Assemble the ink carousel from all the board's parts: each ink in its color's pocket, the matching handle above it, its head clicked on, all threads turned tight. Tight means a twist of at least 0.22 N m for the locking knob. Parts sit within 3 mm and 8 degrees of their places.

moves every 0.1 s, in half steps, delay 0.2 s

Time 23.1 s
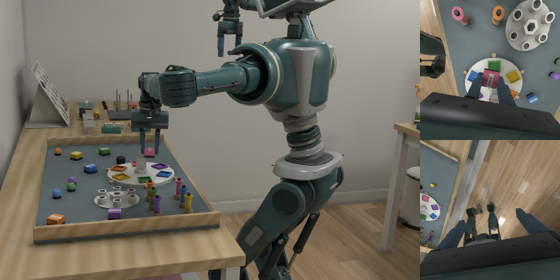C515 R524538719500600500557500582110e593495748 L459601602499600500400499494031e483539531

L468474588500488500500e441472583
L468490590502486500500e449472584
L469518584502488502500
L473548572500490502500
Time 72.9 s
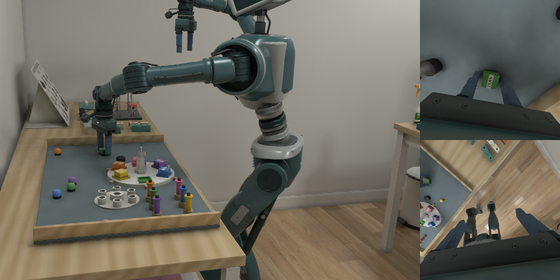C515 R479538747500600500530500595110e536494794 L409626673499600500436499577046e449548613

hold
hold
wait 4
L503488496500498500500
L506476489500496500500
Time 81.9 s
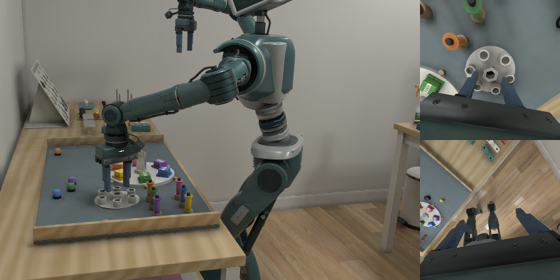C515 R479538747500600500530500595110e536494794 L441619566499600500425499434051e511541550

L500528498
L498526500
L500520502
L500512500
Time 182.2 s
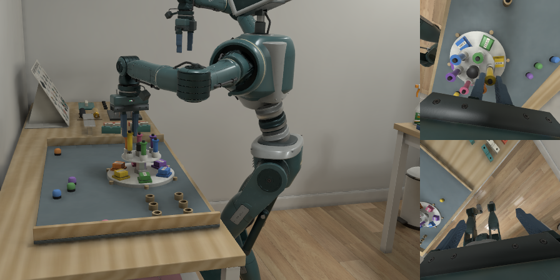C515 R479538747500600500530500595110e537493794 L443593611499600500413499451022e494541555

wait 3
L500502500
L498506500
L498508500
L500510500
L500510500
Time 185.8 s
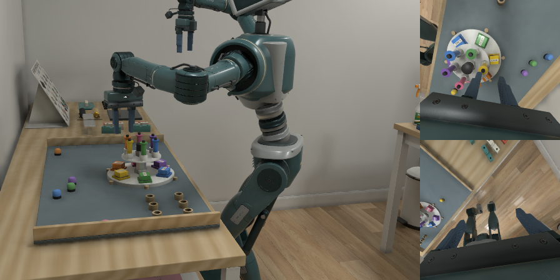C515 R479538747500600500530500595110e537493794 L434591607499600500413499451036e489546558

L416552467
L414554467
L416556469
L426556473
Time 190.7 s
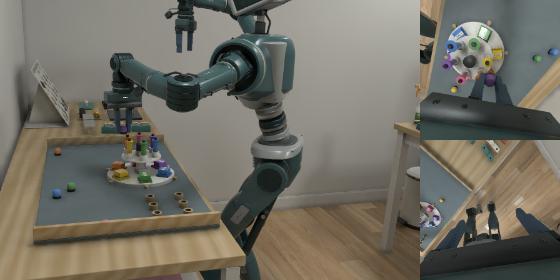C515 R479538747500600500530500595110e536493794 L442589618499600499413499451023e488548559

L574494541
L555512532
L533524520
L513526508
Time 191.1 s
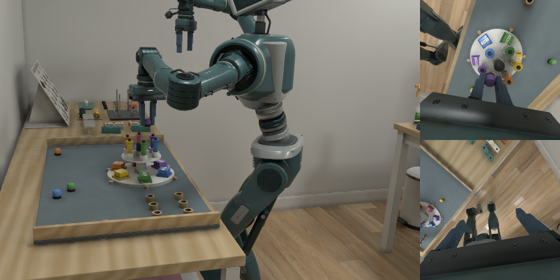C515 R479538747500600500530500595110e536493794 L458588627499600500413499451023e488547559

L502520502
L500512502
hold
hold
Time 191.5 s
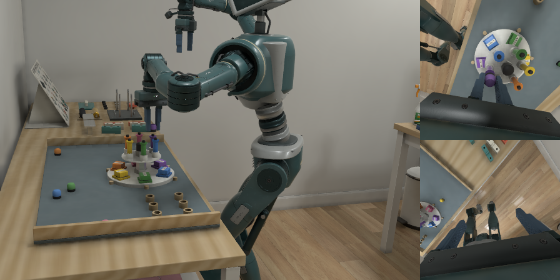C515 R479538747500600500530500595110e536493794 L459592628500600500413500451023e488548559

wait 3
L500504498
L500508498
L500510500
L500510500
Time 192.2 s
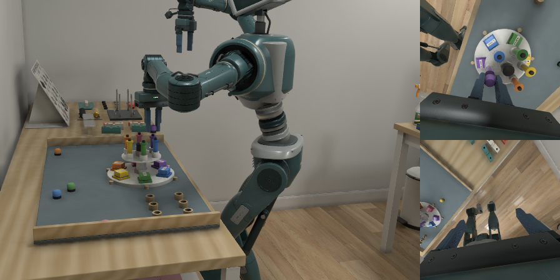C515 R479538747500600500530500595110e537493794 L459593628499600500413500451023e488548559

L500510500
L500510500
hold
hold
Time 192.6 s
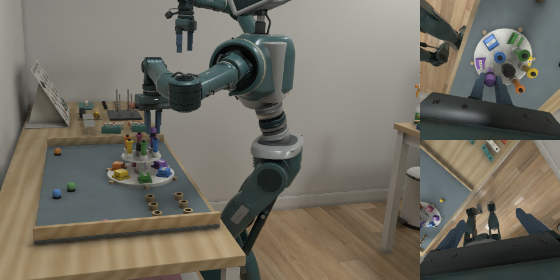C515 R479538747500600500530500595110e537493794 L459594628499600500413499451023e488548559

L500508498
L500512498
L500516498
L500516498
L500518498
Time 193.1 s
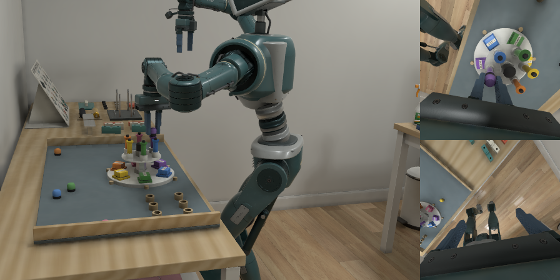C515 R479538747500600500530500595110e537493794 L459595628499600500413499451023e489548559

L500516498
L500516498
L500518498
L500520498
hold
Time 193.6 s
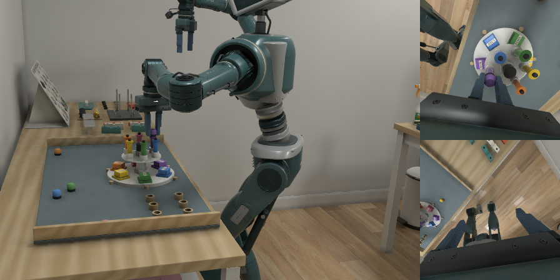C515 R479538747500600500530500595110e537493794 L459596628499600500413499451023e489548559

hold
L498500500
L500498498500500498510
hold
L502498500
hold
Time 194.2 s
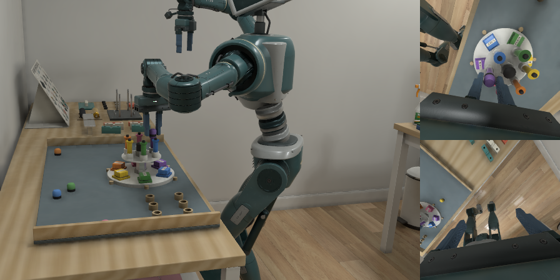C515 R479538747500600500530500595110e536494794 L459596628500600500413500451033e489548559

L498498502
L498486502
L499470504
L496458513500500500503
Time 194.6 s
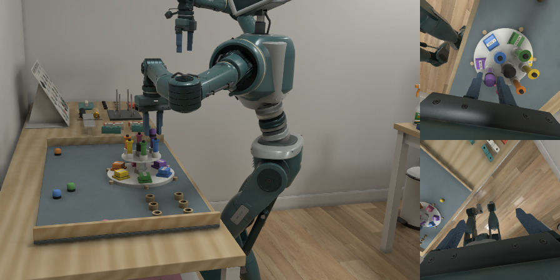C515 R479538747500600500530500595110e537493794 L459595628500600500413500451033e489549559

L491456529500500500504
L483486554e438538554
L474522577e429536567
L471544584e433526570
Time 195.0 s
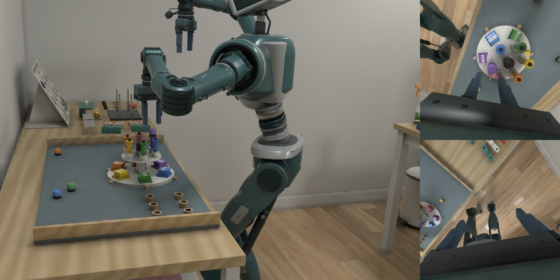C515 R479538747500600500530500595110e537493794 L457587635500600501413500451037e479554566

L471550582500500502503e443524571
L471552582e452524567
L473554583e457522570
L474560577
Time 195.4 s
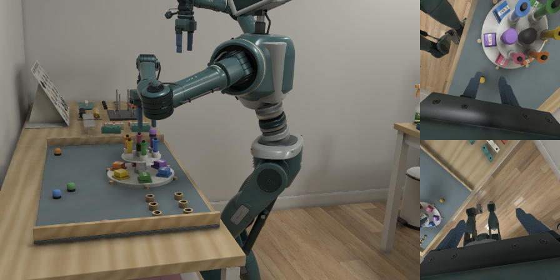C515 R479538747500600500530500595110e537493794 L450597653499600500413499451040e466560582

L478566567
L486564544
L492558521
L497544506
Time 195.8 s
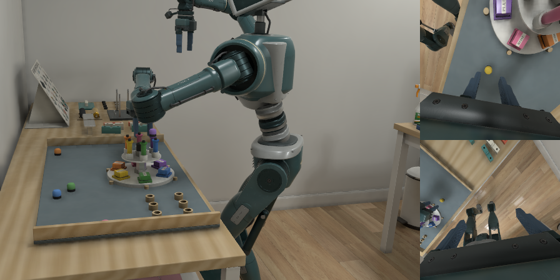C515 R479538747500600500530500595110e537494794 L445611667499600500413499451040e460566594

L500530500
L500518500
L500510500
hold
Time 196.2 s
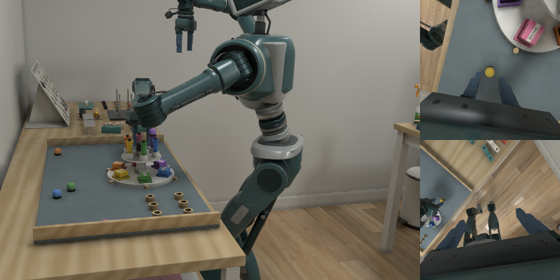C515 R479538747500600500530500595110e537494794 L445618668499600500413499451040e462569595

hold
hold
L500508500
L500518500
L500528502
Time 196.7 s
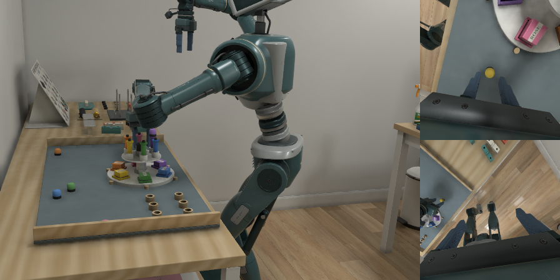C515 R479538747500600500530500595110e537494794 L445619668499600500413499451040e462569595

L500536502
L500532500
L500522500
L500514500
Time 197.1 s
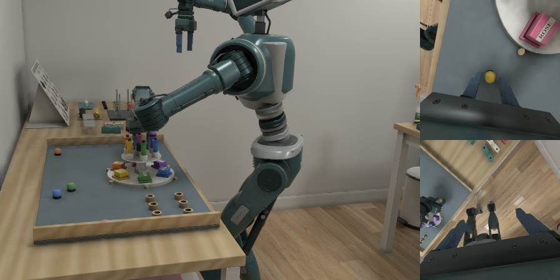C515 R479538747500600500530500595110e537494794 L445625668499600500413499451040e463571595

L500508500
L500504500
hold
hold
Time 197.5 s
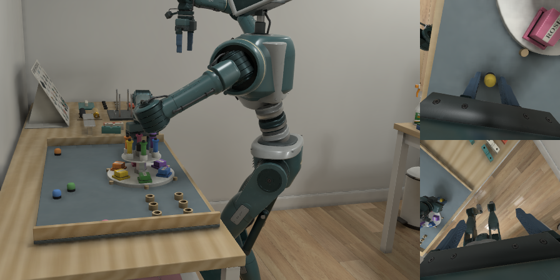C515 R479538747500600500530500595110e537494794 L445628668499600500413499451040e463573595

L500500500500500500474
hold
hold
hold
hold
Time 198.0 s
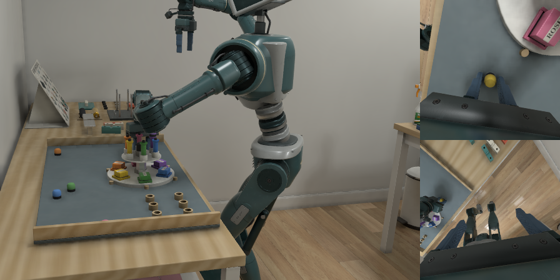C515 R479538747500600500530500595110e537494794 L445628668499600500413499451024e463573595

hold
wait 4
L500488500
L500472498
L499456496
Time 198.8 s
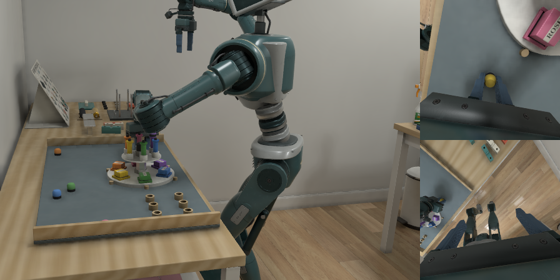C515 R479538747500600500530500595110e537494794 L445628668499600500413499451023e463572595

L499446492
L499432484
L497420473
L497418459
